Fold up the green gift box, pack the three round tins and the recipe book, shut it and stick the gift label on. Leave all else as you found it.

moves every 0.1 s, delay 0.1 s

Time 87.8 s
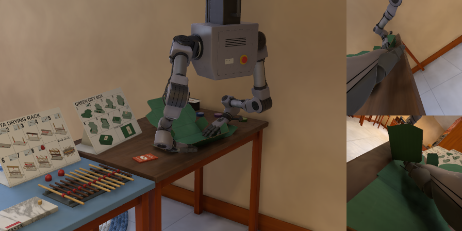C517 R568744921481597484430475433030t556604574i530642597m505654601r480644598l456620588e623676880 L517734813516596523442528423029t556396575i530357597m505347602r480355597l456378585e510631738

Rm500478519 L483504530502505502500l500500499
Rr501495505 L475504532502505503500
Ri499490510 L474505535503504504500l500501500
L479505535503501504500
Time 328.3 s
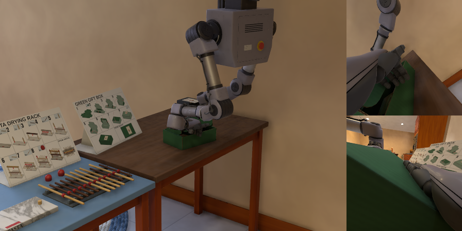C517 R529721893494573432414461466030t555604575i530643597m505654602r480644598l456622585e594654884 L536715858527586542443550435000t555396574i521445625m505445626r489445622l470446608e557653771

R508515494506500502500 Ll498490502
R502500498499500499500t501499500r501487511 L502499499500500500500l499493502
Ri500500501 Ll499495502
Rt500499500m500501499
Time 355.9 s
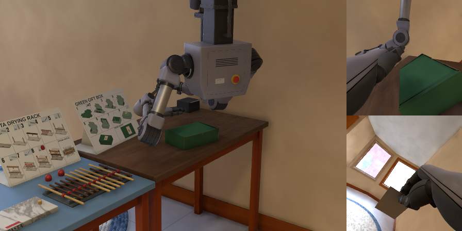C517 R479683994423555532451417525000t515540624i521551625m505550625r488543555l472540550e565680905 L503705874544586524429550451029t555396574i530357597m505347602r480356597l456378585e475686776

B446522474
B442524472
B438526470
B434527468
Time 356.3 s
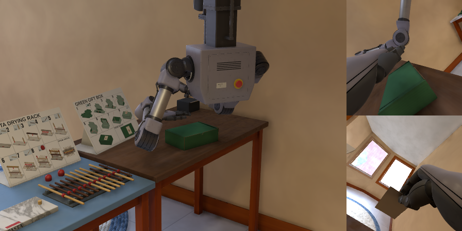C517 R493683975426555538453417529000t515540624i521551625m505550625r488543555l472540550e572680882 L508705854546586520425550456029t555396574i530357597m505347602r480356597l456378585e473686759

B433528468
B431529467
B432529467
B431528467
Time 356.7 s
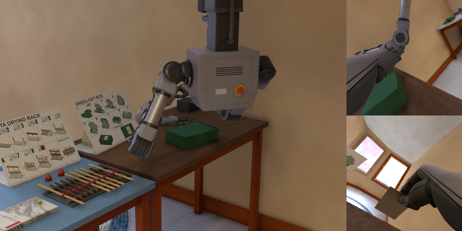C517 R507683950429555544456417534000t515540624i521551625m505550625r488543555l472540550e577680850 L511705828548587516421550463029t555396574i530357597m505347602r480356597l456378585e467686737

B431528467
B433528468
B435527469
B439525470
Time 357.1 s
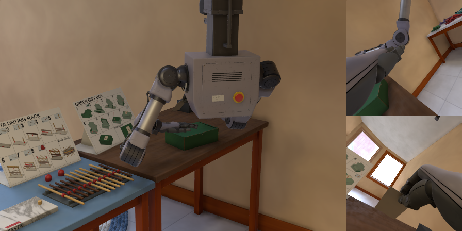C517 R520683924434555551459417537000t515540624i521551625m505550625r488543555l472540550e580680817 L513705802549586511418550471029t555396574i530357597m505347602r480356597l456378585e460686715

B443523473
B448522475
B453519478
B459517480
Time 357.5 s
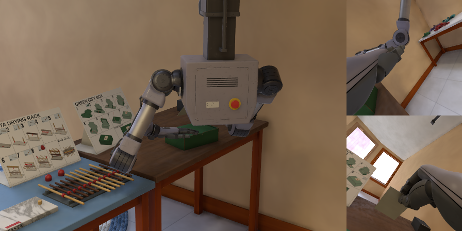C517 R528683902438555556462417541000t515540624i521551625m505550625r488543555l472540550e580680790 L511705780550587507416550477029t555396574i530357597m505347602r480356597l456378585e452686697

B465514483
B474510487
B481507491
B488505494
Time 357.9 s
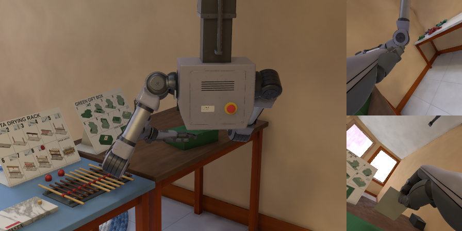C517 R532683889441555559464417542000t515540624i521551625m505550625r488543555l472540550e579680773 L510705768550587505415550481029t555396574i530357597m505347602r480356597l456378585e447686687

hold
hold
hold
hold
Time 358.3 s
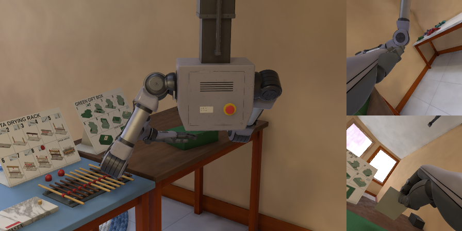C517 R533683887441555559464417542000t515540624i521551625m505550625r488543555l472540550e579680769 L510705767550586505415550482029t555396574i530357597m505347602r480356597l456378585e445686685

hold
hold
hold
L500500503
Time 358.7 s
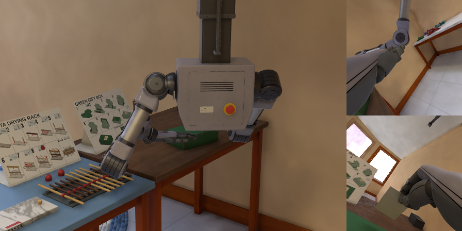C517 R533683887441555559464417542000t515540624i521551625m505550625r488543555l472540550e579680769 L510705767550586505415550482029t555396574i530357597m505347602r480356597l456378585e445686685

L497502517500497501500
L493504533500494502500
L491506547500493503500
L490506552499492503500
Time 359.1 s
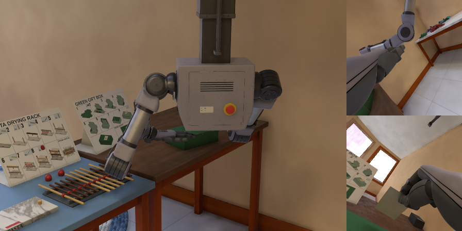C517 R533683887441555559464417542000t515540624i521551625m505550625r488543555l472540550e579680769 L508706776548587507416549477029t555396574i530357597m505347602r480356597l456378585e448689690

L490506554500491503500
L490506552500491503500
L490507551500491503500
L490506552500491503500
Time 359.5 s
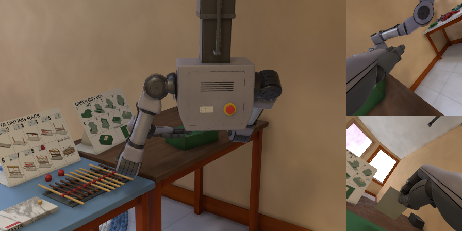C517 R533683887441555559464417542000t515540624i521551625m505550625r488543555l472540550e579680769 L503709798544589512417545467029t555396574i530357597m505347602r480356597l456378585e457695706

L490506552500491504500
L490507552500491504500
L490507552500491504500
L490507553500491504500
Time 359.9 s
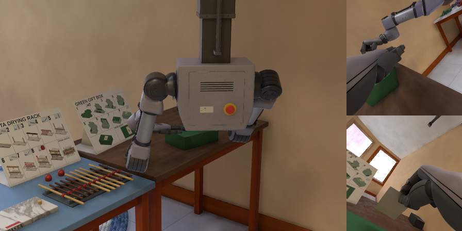C517 R533683887441555559464417542000t515540624i521551625m505550625r488543555l472540550e579680769 L499712819538591516420541456029t555396574i530357597m505347602r480356597l456378585e465697723

L490506553500491504500
L489506553501491504500
L489507555501491504500
L489507555500491504500
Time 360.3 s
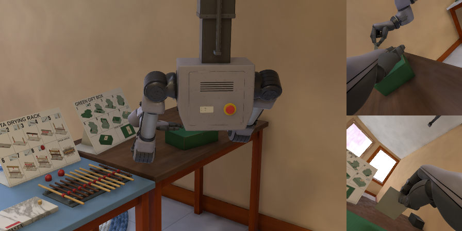C517 R533683887441555559464417542000t515540624i521551625m505550625r488543555l472540550e579680769 L495714841532593519424537447029t555396574i530357597m505347602r480356597l456378585e471694741

L490506550500491503500
L491505541501493503500
L495504523501496503500
L498502508501498502500
